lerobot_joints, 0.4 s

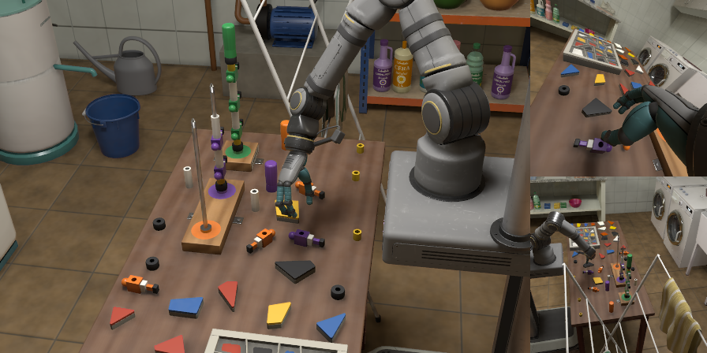R joints 57 37 40 128 32 35 -99, 355 30 115, -26 18 -95, 56 83 0, 42, tips 12 12 104, 20 67 105, 5 67 105. Torso joints 588. Base. Camera 158 1237 1069, 18 -79 -58, -98 -19 -4
{"j1.pos": 56.7, "j2.pos": 37.0, "j3.pos": 39.8, "j4.pos": 127.5, "j5.pos": 31.8, "j6.pos": 34.6, "j7.pos": -99.3, "grip.pos": 52, "thumb_x.pos": 12.2, "thumb_y.pos": 11.9, "thumb_z.pos": 104.4, "index_x.pos": 19.9, "index_y.pos": 66.8, "index_z.pos": 105.5, "middle_x.pos": 5.5, "middle_y.pos": 66.6, "middle_z.pos": 104.7, "t1.pos": 588.0, "forward.pos": 0.0, "left.pos": 0.0, "turn_left.pos": 0.0}

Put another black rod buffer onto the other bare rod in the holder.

{"j1.pos": 43.7, "j2.pos": 46.9, "j3.pos": 40.5, "j4.pos": 131.7, "j5.pos": 26.7, "j6.pos": 24.1, "j7.pos": -102.9, "grip.pos": 52, "thumb_x.pos": 12.3, "thumb_y.pos": 11.7, "thumb_z.pos": 104.4, "index_x.pos": 19.9, "index_y.pos": 66.9, "index_z.pos": 105.4, "middle_x.pos": 5.5, "middle_y.pos": 66.7, "middle_z.pos": 104.7, "t1.pos": 588.0, "forward.pos": 0.0, "left.pos": 0.1, "turn_left.pos": 0.0}
